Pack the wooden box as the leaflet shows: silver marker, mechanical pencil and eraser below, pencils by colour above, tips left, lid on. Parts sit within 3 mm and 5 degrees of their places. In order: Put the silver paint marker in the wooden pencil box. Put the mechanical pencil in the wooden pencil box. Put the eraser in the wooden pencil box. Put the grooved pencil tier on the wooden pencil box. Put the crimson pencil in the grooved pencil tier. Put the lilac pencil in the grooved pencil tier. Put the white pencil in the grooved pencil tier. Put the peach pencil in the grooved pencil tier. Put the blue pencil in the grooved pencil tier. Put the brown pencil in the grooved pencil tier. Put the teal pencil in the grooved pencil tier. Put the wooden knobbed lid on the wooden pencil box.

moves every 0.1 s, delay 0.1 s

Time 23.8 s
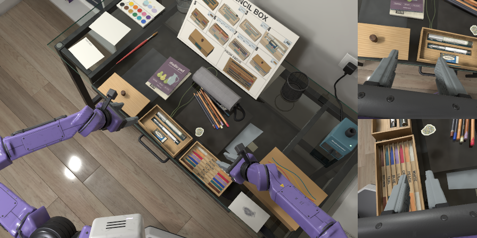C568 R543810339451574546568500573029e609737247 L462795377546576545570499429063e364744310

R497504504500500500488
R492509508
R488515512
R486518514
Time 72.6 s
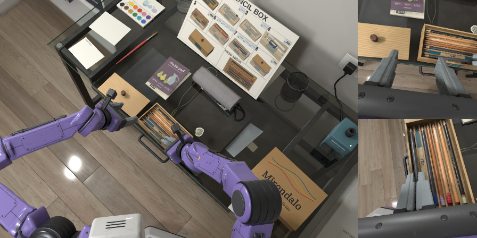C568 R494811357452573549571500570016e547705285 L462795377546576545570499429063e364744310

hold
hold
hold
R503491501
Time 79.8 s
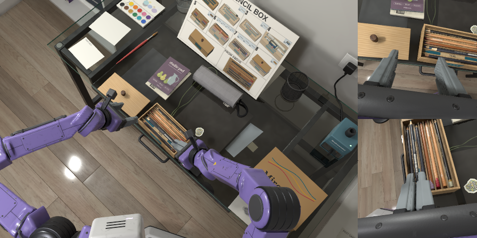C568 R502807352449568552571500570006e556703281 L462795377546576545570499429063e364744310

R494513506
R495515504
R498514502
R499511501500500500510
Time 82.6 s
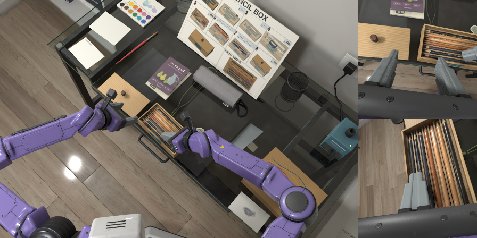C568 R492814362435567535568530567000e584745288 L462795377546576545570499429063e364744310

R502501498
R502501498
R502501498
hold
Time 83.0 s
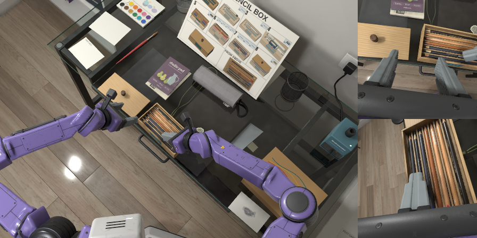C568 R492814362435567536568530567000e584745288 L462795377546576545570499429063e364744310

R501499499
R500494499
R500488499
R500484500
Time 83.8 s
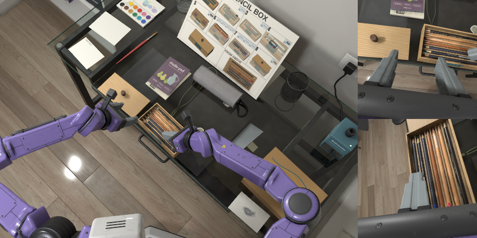C568 R493809361435567535568530567000e585743287 L462795377546576545570499429063e364744310

hold
R500499500
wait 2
R501491500 L499493503501498500497
R505483498500500500510 L498488507501495500492
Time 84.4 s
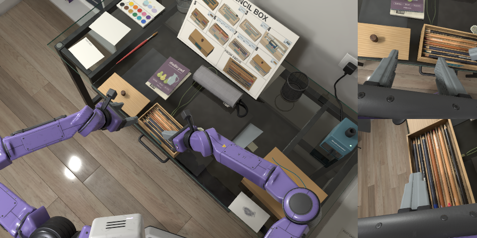C568 R493808361435567535568530567000e585742287 L462795377546576545570499429063e364744310

R517474494 L494493516503490499500
R532470489500500500508 L491505524504484498494
R546468485 L488517531505479497500
R554468483500499500510 L487524535506476497493e509504513
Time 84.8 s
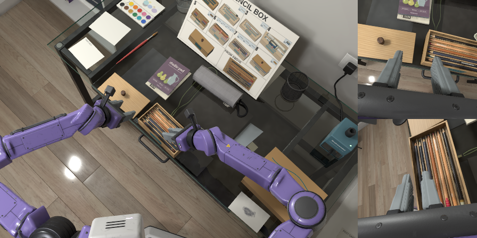C568 R498801359435567536568530567018e591739281 L460794382542575552578500437049e365744311

R558468481 L486526537507475497500
R559469480500499500508 L485527538507474497494
R557470480 L485527536507475497500
R553472481500500500504 L486525534507476497500
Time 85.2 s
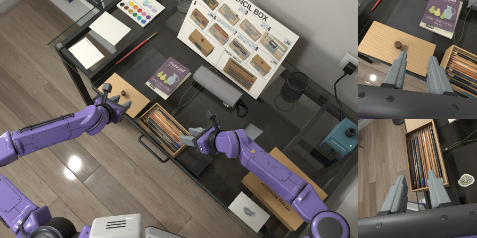C568 R513792355435567536568530567036e600739270 L456801392530571564590501456036e368745315

R544477485 L488521528506480497500
R533482489 L491516522505485498500
R521489493 L494510513503491498500
L497505507502495499497
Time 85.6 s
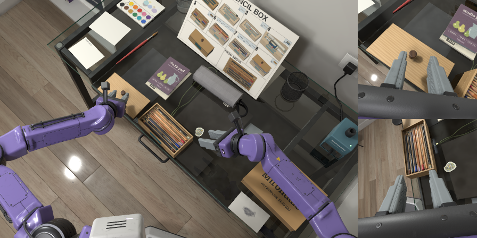C568 R529784350435567536568530567040e607739257 L452808402516565574598500479036e374746321

hold
hold
L500500500
hold
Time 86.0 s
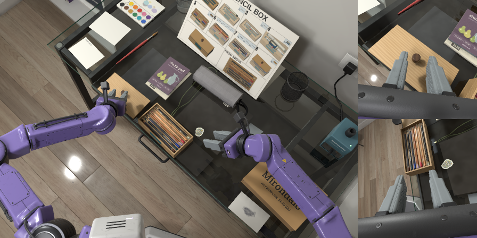C568 R531783349435567536568530567040e607739256 L451809403514564575598500482033e375746322

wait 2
L501505505
L502510510
L503515516
L503519519
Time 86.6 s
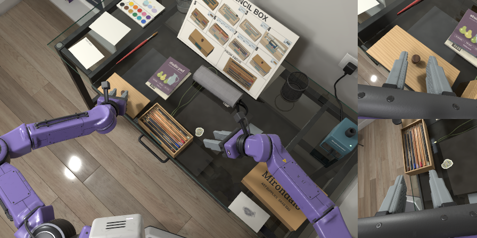C568 R531783349435567536568530567040e607739256 L452811405514564575598500482033e376747323

L503519516
L502518512
L501514506
L500511503
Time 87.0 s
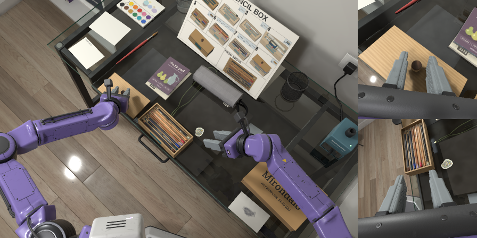C568 R531783349435567536568530567040e607739256 L452817409514564575598500482033e380748326

hold
hold
hold
L500500500500500500467
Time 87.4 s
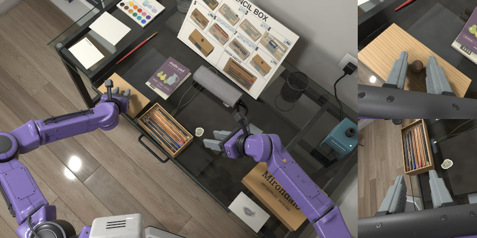C568 R531783349435567536568530567040e607739256 L452819410514564575598500482033e380749327

hold
hold
L500500500
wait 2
L500490500
L501478499
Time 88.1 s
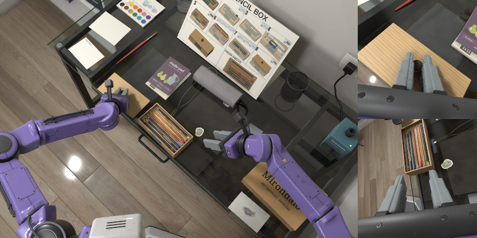C568 R531783349435567536568530567040e607739256 L452819410514564575598500482017e380749327

L506462493
L514453484500501500500
L526459470500502500500
L537472457
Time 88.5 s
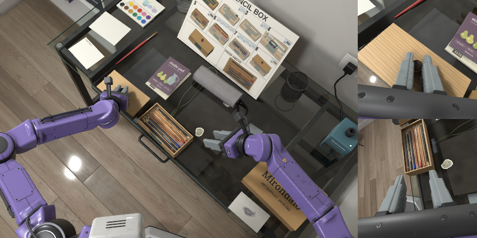C568 R531783349435567536568530567040e607739256 L454808407514564575598500481017e379744325

L545487447500503500500
L549496442500503500500
L550501440500504500500e526495516
L550503440500504500500
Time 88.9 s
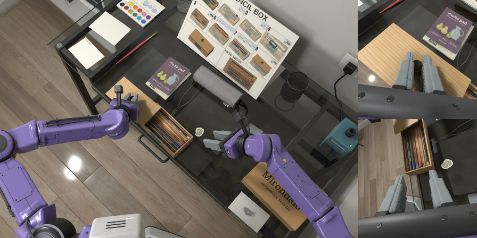C568 R531783349435567536568530567040e607739256 L468804392516564575598500479017e384741328

L549503442500504500500
L547503445
L539502454500503500500
L529502465
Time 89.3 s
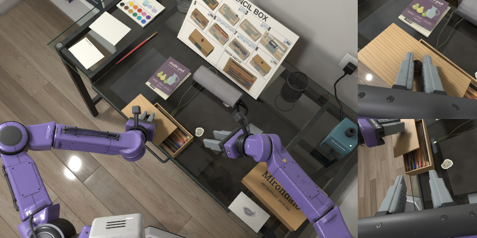C568 R531783349435567536568530567040e607739256 L483804375519564574597500475017e395739334

L518501478
hold
hold
hold
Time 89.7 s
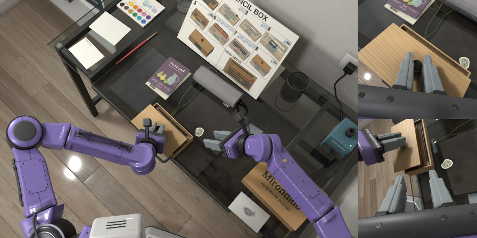C568 R531783349435567536568530567040e607739256 L488805368520564574597500474017e400738336

hold
hold
L504501504
L508503509
L512505513
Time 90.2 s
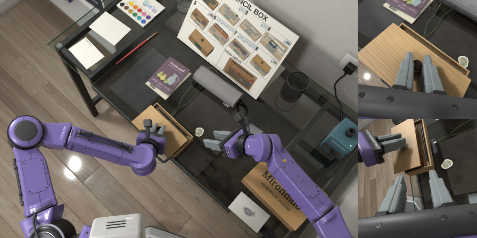C568 R531783349435567536568530567040e607739256 L489805368520564574597500474017e401739336

L514507514
L511508510
L507507506
L504506502
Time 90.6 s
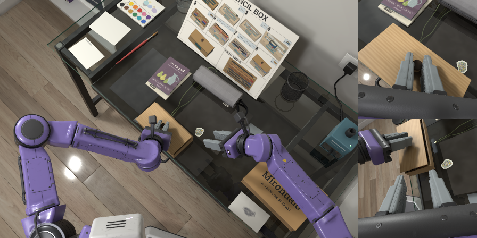C568 R531783349435567536568530567040e607739256 L493807372520564574597500474017e405740337

L504504501
L502504500
L501504500
hold
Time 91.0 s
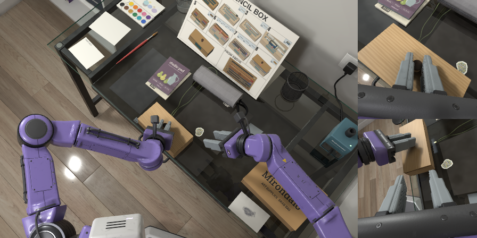C568 R531783349435567536568530567040e607739256 L494809372520564574597500474017e406741338

hold
hold
L500501500500500500513
hold
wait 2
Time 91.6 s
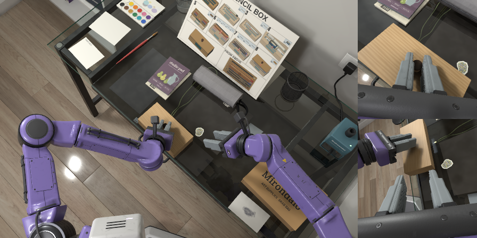C568 R531783349435567536568530567040e607739256 L494809372520564574597500474017e406741338

hold
L500500500
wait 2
L498490501500501500500
L495480503500502500503
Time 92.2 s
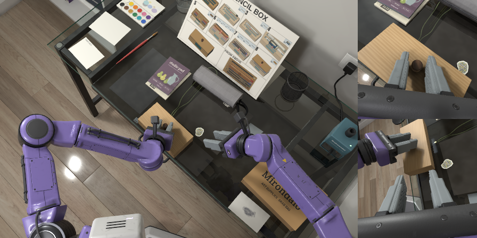C568 R531783349435567536568530567040e607739256 L494810372520564574596500474030e406741338

L485470511500507500500
L474464520500512500506
L463461528500517500500
L457460533500520499505
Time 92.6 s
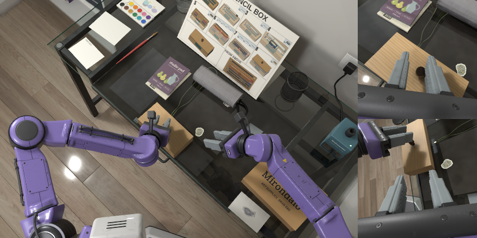C568 R531783349435567536568530567040e607739256 L489801376525564572594500466036e393738333

L455461534500521499500
L457462532500520499500
L465468527501516499500
L473475520501512499500
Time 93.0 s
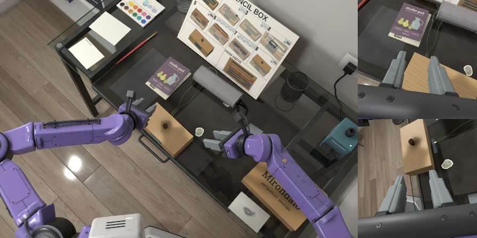C568 R531783349435567536568530567040e607739256 L476790386540565565585500447039e375740321

L484485513501508499500
L491492507
L497497503500502500500
hold
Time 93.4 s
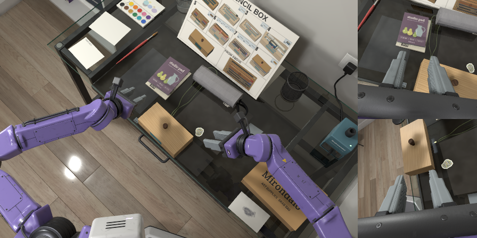C568 R531783349435567536568530567040e607739256 L470785390546564561580500440039e371740317

hold
hold
hold
hold
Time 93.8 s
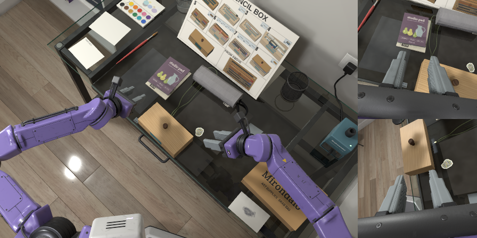C568 R531783349435567536568530567040e607739256 L470785390546564561580500440039e371740317

hold
hold
hold
hold
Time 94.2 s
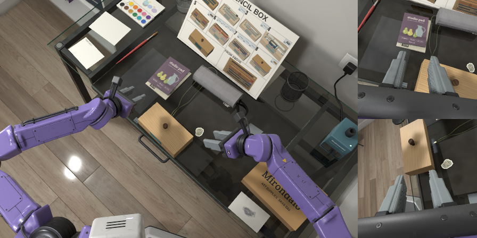C568 R531783349435567536568530567040e607739256 L470784390546564561580500440039e371740317

hold
